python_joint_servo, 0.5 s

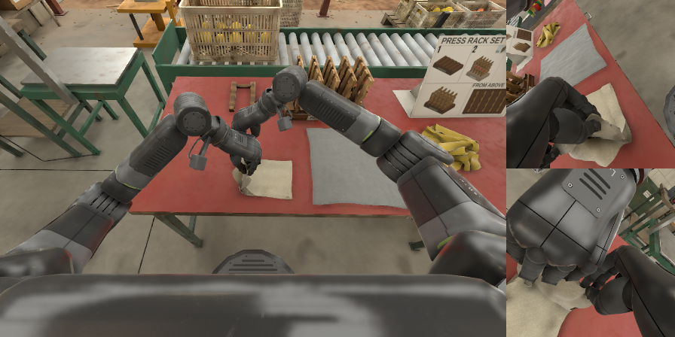R joints 63 22 -64 89 83 -71 -33, 450 19 945, 0 0 -100, -1 100 0, 0, tips 12 49 120, 22 56 125, 3 58 126, -13 51 122, -28 53 109. L joints 41 24 -43 115 69 -88 -25, 354 19 945, 0 0 -100, -2 100 0, 0, tips 16 -42 125, 22 -55 127, 4 -49 126, -13 -47 122, -27 -49 109. Torso joints 338. Base. Head 0 57. Camera 68 0 1415, 53 0 -85, 0 -100 0
right.servo_j([1.105, 0.380, -1.125, 1.553, 1.457, -1.247, -0.584])
right.gripper.move(0.000)
right.move_thumb(0.012, 0.049, 0.120)
right.move_index(0.022, 0.056, 0.125)
right.move_middle(0.003, 0.058, 0.126)
right.move_ring(-0.013, 0.051, 0.122)
right.move_little(-0.028, 0.053, 0.109)
left.servo_j([0.709, 0.423, -0.756, 2.002, 1.197, -1.537, -0.429])
left.gripper.move(0.000)
left.move_thumb(0.016, -0.042, 0.125)
left.move_index(0.022, -0.055, 0.127)
left.move_middle(0.004, -0.049, 0.126)
left.move_ring(-0.013, -0.047, 0.122)
left.move_little(-0.027, -0.049, 0.109)
torso.move(0.338)
base.move(0.000, 0.000, 0.000)
head.move(0.001, 1.002)

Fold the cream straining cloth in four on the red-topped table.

right.servo_j([1.110, 0.252, -1.181, 1.453, 1.401, -1.191, -0.554])
right.move_thumb(0.020, 0.079, 0.101)
right.move_index(0.019, 0.034, 0.114)
right.move_middle(0.005, 0.044, 0.119)
right.move_ring(-0.013, 0.052, 0.122)
left.servo_j([0.629, 0.563, -0.689, 2.031, 1.269, -1.502, -0.537])
left.move_thumb(0.022, -0.086, 0.096)
left.move_index(0.019, -0.026, 0.112)
left.move_middle(0.006, -0.036, 0.118)
head.move(0.004, 1.001)
